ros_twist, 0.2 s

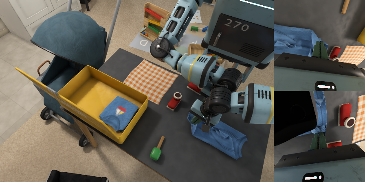R 346 -16 92, 1 -15 -99, -4 -99 15, 5. L 457 -19 93, 1 -16 -99, -4 -99 15, 2. Base. Camera 872 -66 806, -48 -30 -82, -54 84 0

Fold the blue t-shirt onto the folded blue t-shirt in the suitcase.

right_twist: {linear: {x: 0.000, y: 0.000, z: 0.000}, angular: {x: 0.00, y: 0.00, z: 0.00}}
right_gripper: {position: 0.007}
left_twist: {linear: {x: 0.000, y: 0.000, z: 0.000}, angular: {x: 0.00, y: 0.00, z: 0.00}}
left_gripper: {position: 0.000}
cmd_vel: {linear: {x: 0.000, y: 0.010}, angular: {z: 0.00}}
